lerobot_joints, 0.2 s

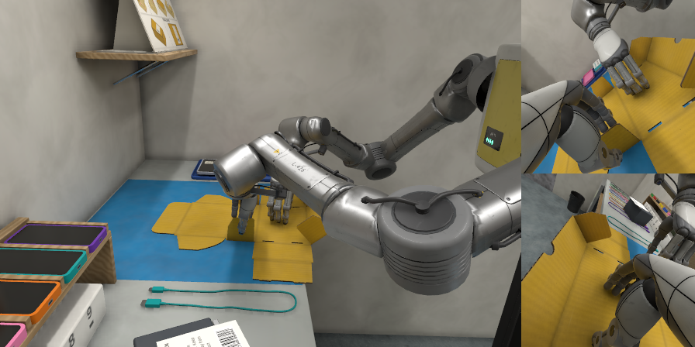R joints 21 34 -18 117 64 -86 -28, 551 -194 868, 1 1 -100, 31 95 1, 67, tips 12 9 133, 25 92 135, 6 92 135, -11 93 131. L joints 60 29 -56 85 92 -53 -43, 660 -60 909, 7 -22 -97, 7 97 -21, 31, tips 14 -21 134, 25 -68 135, 7 -69 135, -11 -69 131. Torso joints 746. Base. Camera 633 731 1316, -1 -94 -34, -100 0 3
{"right_j1.pos": 21.1, "right_j2.pos": 34.4, "right_j3.pos": -17.5, "right_j4.pos": 116.7, "right_j5.pos": 64.3, "right_j6.pos": -86.2, "right_j7.pos": -28.3, "right_grip.pos": 64, "right_thumb_x.pos": 11.9, "right_thumb_y.pos": 9.2, "right_thumb_z.pos": 133.3, "right_index_x.pos": 25.3, "right_index_y.pos": 92.1, "right_index_z.pos": 135.4, "right_middle_x.pos": 6.4, "right_middle_y.pos": 91.8, "right_middle_z.pos": 135.0, "right_ring_x.pos": -11.2, "right_ring_y.pos": 92.9, "right_ring_z.pos": 131.3, "left_j1.pos": 60.4, "left_j2.pos": 28.8, "left_j3.pos": -56.5, "left_j4.pos": 85.1, "left_j5.pos": 92.2, "left_j6.pos": -53.3, "left_j7.pos": -42.7, "left_grip.pos": 30, "left_thumb_x.pos": 13.7, "left_thumb_y.pos": -20.8, "left_thumb_z.pos": 133.9, "left_index_x.pos": 24.6, "left_index_y.pos": -68.2, "left_index_z.pos": 135.4, "left_middle_x.pos": 6.7, "left_middle_y.pos": -68.8, "left_middle_z.pos": 135.1, "left_ring_x.pos": -11.2, "left_ring_y.pos": -69.0, "left_ring_z.pos": 131.4, "t1.pos": 745.8, "forward.pos": 0.0, "left.pos": 0.0, "turn_left.pos": 0.0}

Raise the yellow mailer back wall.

{"right_j1.pos": 20.4, "right_j2.pos": 34.0, "right_j3.pos": -18.2, "right_j4.pos": 115.4, "right_j5.pos": 63.7, "right_j6.pos": -85.4, "right_j7.pos": -29.4, "right_grip.pos": 66, "right_thumb_x.pos": 12.0, "right_thumb_y.pos": 9.5, "right_thumb_z.pos": 133.5, "right_index_x.pos": 24.6, "right_index_y.pos": 92.0, "right_index_z.pos": 135.7, "right_middle_x.pos": 7.2, "right_middle_y.pos": 96.2, "right_middle_z.pos": 136.4, "right_ring_x.pos": -11.2, "right_ring_y.pos": 92.4, "right_ring_z.pos": 131.3, "left_j1.pos": 59.6, "left_j2.pos": 28.0, "left_j3.pos": -56.8, "left_j4.pos": 83.9, "left_j5.pos": 91.6, "left_j6.pos": -52.7, "left_j7.pos": -43.7, "left_grip.pos": 21, "left_thumb_x.pos": 15.2, "left_thumb_y.pos": -30.3, "left_thumb_z.pos": 133.9, "left_index_x.pos": 24.6, "left_index_y.pos": -68.1, "left_index_z.pos": 135.4, "left_middle_x.pos": 6.7, "left_middle_y.pos": -68.3, "left_middle_z.pos": 135.2, "left_ring_x.pos": -11.2, "left_ring_y.pos": -68.7, "left_ring_z.pos": 131.4, "t1.pos": 744.9, "forward.pos": 0.0, "left.pos": 0.0, "turn_left.pos": 0.0}
